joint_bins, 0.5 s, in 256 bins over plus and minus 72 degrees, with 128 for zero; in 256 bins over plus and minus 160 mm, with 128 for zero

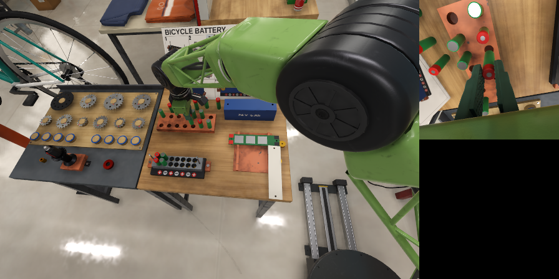R joints -2 50 74 0 56 -38, 1024 28 95, 0 0 -100, -64 77 0, 17. Torso joints 560. Camera 595 225 727, 41 -25 -88, -69 -71 -12

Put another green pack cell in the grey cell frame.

119 121 134 128 129 137 24 128
